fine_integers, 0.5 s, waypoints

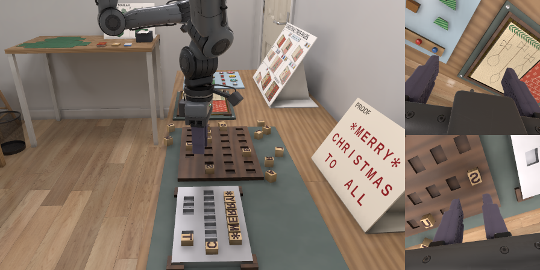R 135 -396 89, 0 0 -100, -52 -85 0, 30. L 395 242 147, 0 0 -100, 0 -100 0, 94. Base. Camera -122 -1081 465, 32 84 -43, 93 -36 -1
13475,-39642,8856,-30201,8526,-42,3005,39478,24155,14727,-31410,-3,5,9400,0,0,0

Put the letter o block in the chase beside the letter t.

19880,-27088,8024,-22979,21387,26,3005,39511,24169,14753,-31416,-2,1,9400,1,-15,1
